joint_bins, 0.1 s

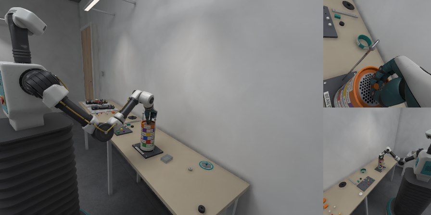R joints 34 21 95 36 -93 -17, 569 -298 218, 2 2 -100, 90 42 3, 5, tips 15 35 124, 24 55 125, 6 56 125, -10 43 56, -22 42 51. Torso joints 405. Base. Camera -201 -990 609, 77 58 -26, 62 -78 7

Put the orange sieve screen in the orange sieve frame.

127 128 127 128 130 127 0 128 128 128 128 128 128 128 128 128 128 128 128 128 128 128 128 128 128 128
